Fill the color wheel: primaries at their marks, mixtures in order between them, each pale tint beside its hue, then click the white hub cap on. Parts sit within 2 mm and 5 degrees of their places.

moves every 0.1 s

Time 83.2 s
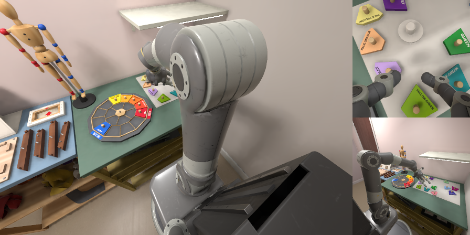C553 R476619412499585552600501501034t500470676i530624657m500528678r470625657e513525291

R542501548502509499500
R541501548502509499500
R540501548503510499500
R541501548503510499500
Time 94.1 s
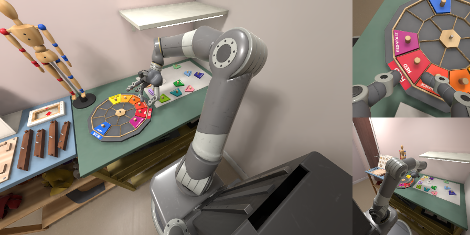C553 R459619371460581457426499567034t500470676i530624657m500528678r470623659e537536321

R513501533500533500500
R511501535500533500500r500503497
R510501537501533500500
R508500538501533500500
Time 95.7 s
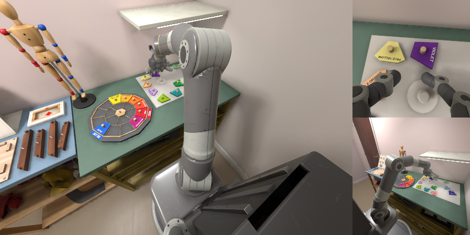C553 R461620448470581550586501551034t500470676i530624657m500528678r470622659e517535323

R489502538501521499500
R489503534501518499500
R491505528501515499500
R492507520501511499500
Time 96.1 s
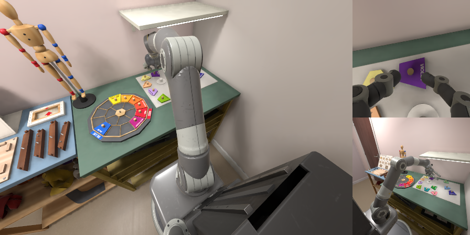C553 R458622462484581556596501527034t500470676i530624657m500528678r470622659e504542332

R494509512501506499500e489510510
R497510505
R499508502501501500500
hold
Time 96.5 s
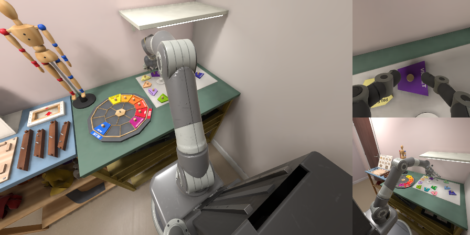C553 R457626464486581557597500523034t500470676i530624657m500528678r470622659e501545335

hold
hold
R500505500t500505500m500496500r500502498
R500510501m500495500
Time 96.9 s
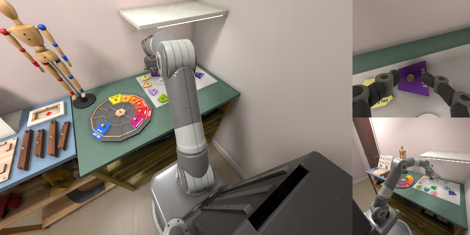C553 R457627464486581557597500523031t500472676i530624657m500526678r470622660e501545335

R500512501t500505500m500495500
R499510500t500505500m500495500r500503497
R499507499t500505500m500495500
R500505500t500505500m500495500
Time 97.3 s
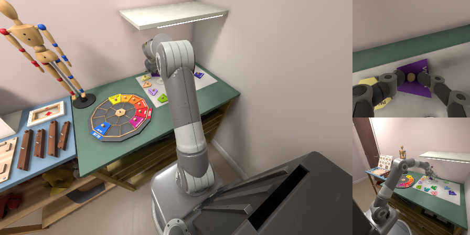C553 R456631464486581557597500523020t500477676i530624657m500520678r470621660e500546336

R500502500t500505500m500495500
R500501500t500505500m500495500
R500501500t500505500m500495500
R500503500t500501500m500499500
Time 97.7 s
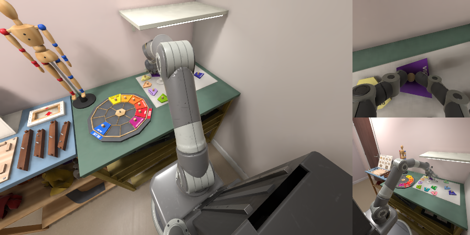C553 R456632465486581558597500523012t500482676i530624657m500516679r470621660e500546337

Rt500503499i500498502m500495498r500502498
R500502500499500500500i500493505r500499500
Rt500504499i500493506m500493498r500498502
Ri500493506m500493498r500498501
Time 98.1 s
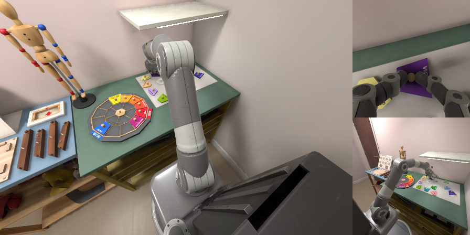C553 R456632465486581557597501523011t500482676i530618662m500516679r470616664e500547337

R500501500i500493505
R500496500i500495504r500500499
R500489499i500498501r500502498
R501483496500497500500i500498501
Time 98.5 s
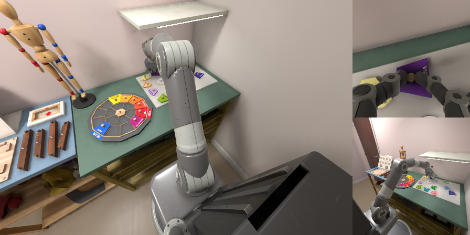C553 R456629464486581557597500524011t500482676i530613666m500516679r470611668e500546336

R502482491500494500500
R505485484500488500500i500497502
R504488477500482500500
R506493472500478500500
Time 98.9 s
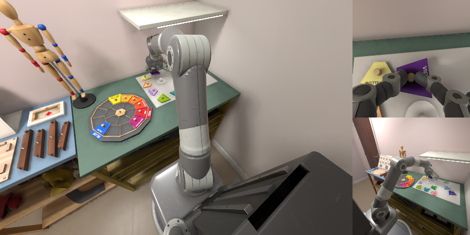C553 R458623456474581553590500543011t500482676i530610668m500516679r470610669e509541331

R506497469499475500500
R506498468499474500500
R505499467499472500500
R504500466499470500500e536500497
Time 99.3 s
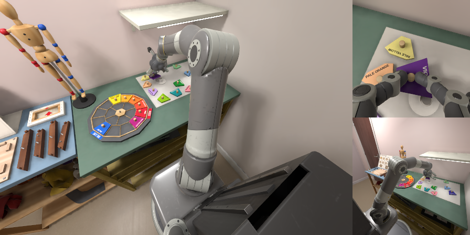C553 R460622441456581539565499576011t500482676i530610668m500516679r470610669e523537327

R504500464499468501500
R505499462499466501500
R503499461499464501500
R502499462499464500500
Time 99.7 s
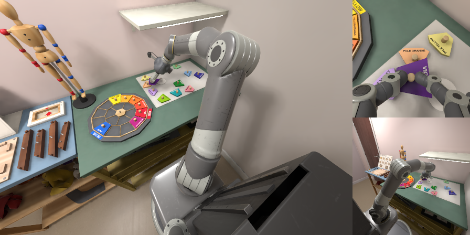C553 R461621424443581512519499598011t500482676i530610668m500516679r470610669e536539327

R501500463498464500500
R499500464498465500500
R499500465498465500500e510517519
R498499465499464500500
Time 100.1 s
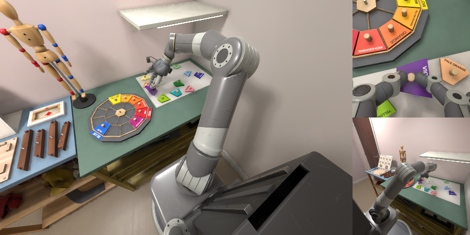C553 R461621409444581485473499596011t500482676i530610668m500516679r470610669e541544332

R497500466499464500500
R495500467499464499500
R494500468499464499500
R493500468498464499500
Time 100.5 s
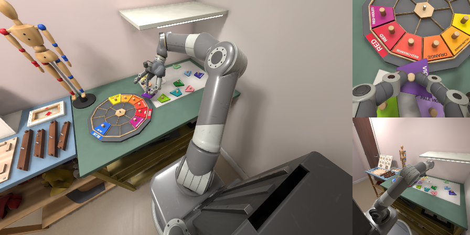C553 R459621392463581455423499563011t500482676i530610668m500516679r470610669e539549340

R492500468498465499500
R491499469499465499500
R490499469500464499500e478508513
R489499470500464499500
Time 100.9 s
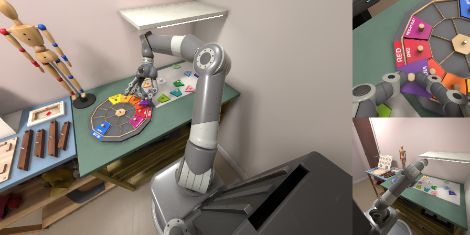C553 R457620380487581443402500521011t500482676i530610668m500516679r470610669e531553346

R489500470499465499500
R488500470499465499500
R487499471499464499500
R486499472500465499500
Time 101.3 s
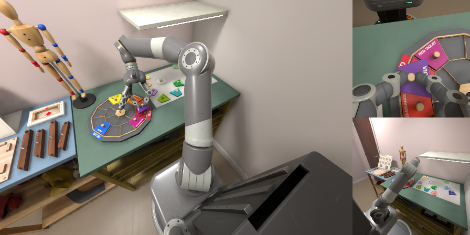C553 R452620367519581445405500468011t500482676i530610668m500516679r470610669e518553346

R486499472500465499500
R486499473500465499500e471494491
R485499474500465500500e473494489
R485500474499465500500e474492485
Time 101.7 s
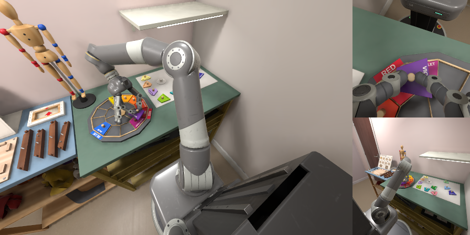C553 R446620354547581465441500419011t500482676i530610668m500516679r470610669e505550342

R485499474500466500500e475491483
R484498475500466500500e478490482
R484499477500466500500e480491482
R484499478500466500500e484491482
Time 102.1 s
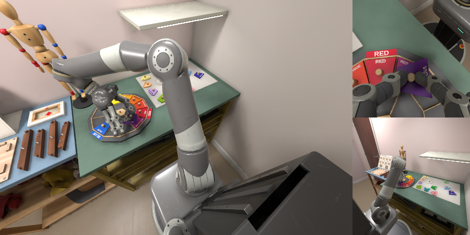C553 R439619344559581494490500400011t500482676i530610668m500516679r470610669e496546334

R485499479500468500500e487492484
R486500482500472500500e491494486
R488503486500477500500e494497491
R491505490500483500500
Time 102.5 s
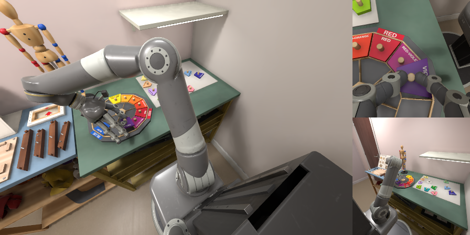C553 R433620337557580518531500405011t500482676i530610668m500516679r470610669e491543328

R494509493500488500500
R496512496500492501500
R498513498500496501500
R500512499
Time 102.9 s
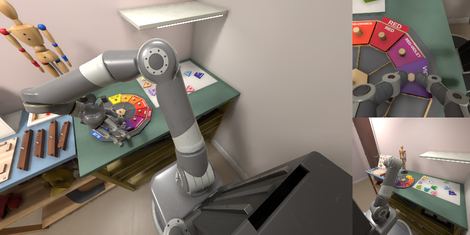C553 R432625335554581524540500408011t500482676i530610668m500516679r470610669e490544329

hold
R500501500
hold
hold
R499502500
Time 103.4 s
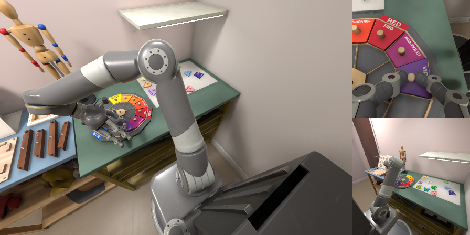C553 R432626335554581524540500408011t500482676i530610668m500516679r470610669e490545330

R499504500501500499500
R499505501
R499505500
R500504500
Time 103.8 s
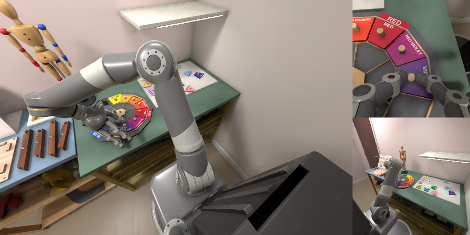C553 R431628335555580525540501408011t500482676i530610668m500516679r470610669e488546330

R500503500
hold
hold
hold
R501501500t500502499m500497499r500503498
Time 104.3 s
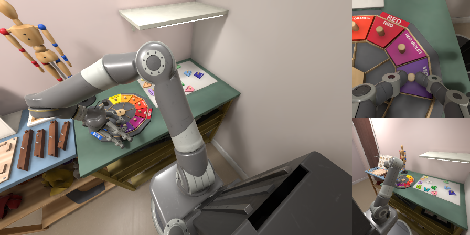C553 R431629335555580525540501408011t500482676i530610668m500516679r470610669e488546331

Rt500501500m500499500r500501500
Rt500498500m500502500
R500500500t500497500m500503500
R500498500t500495500m500504500r500498501
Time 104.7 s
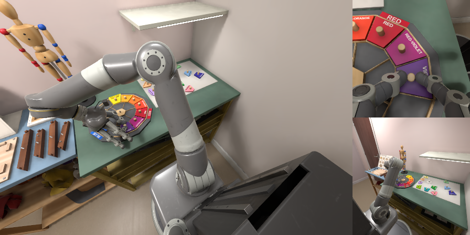C553 R431629335555580525540501408014t500480676i530610668m500517679r470611668e488546331

R500496500t500492500i500504497m500508500r500503498e502500501
R501492500t500490500i500509493m500510500r500509493
R501489501t500493499i500511491m500507499r500512491
R504485504500503501500i500510492r500510492
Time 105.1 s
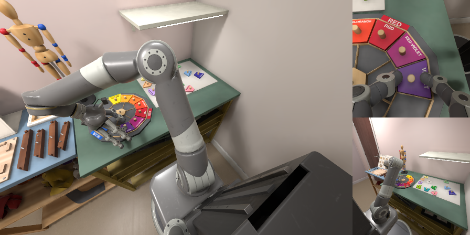C553 R432626335555580525540501408031t500472676i530617663m500526679r470617663e489545330

R508482509499506503500i500507495r500507494
R515484518498510506500t500499500i500504497e526493503
R522489525498514508500i500502499r500502498e535494507
R528493533498519510500r500503497e541490498
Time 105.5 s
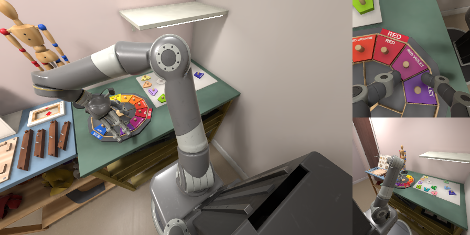C553 R438620343550585515526501403034t500470676i530623658m500527678r470622659e500542330

R532496536498522512500i500502498e541484485
R536498539499524513500i500501499e538480472
R539499542501525514500e531478463
R540500544503527515500e521479457
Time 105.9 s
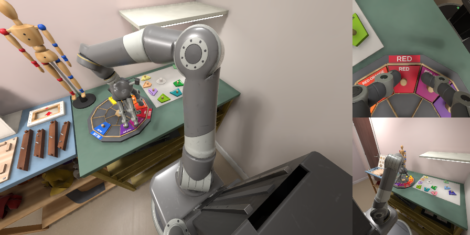C553 R453619360535594498489502401034t500470676i530625657m500527678r470622659e516533319

R542500546505529516500e514483459
R543500547507529516500e514489468
R544500546508528516500
R543500546510528514500
